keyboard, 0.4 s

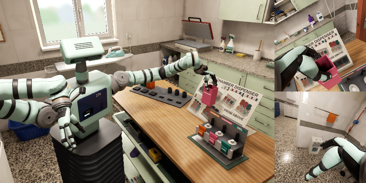R -212 421 533, 45 88 -13, -6 -11 -99, 81, tips 13 -10 103, 18 89 104, 3 90 105. L 402 463 1006, 17 94 -29, -84 -1 -54, 47, tips 15 -8 104, 17 -68 106, 3 -68 106. Base. Camera 760, -1 43 90, 100 3 0

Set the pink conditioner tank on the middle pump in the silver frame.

L> d13 r25 s100 e3 x15
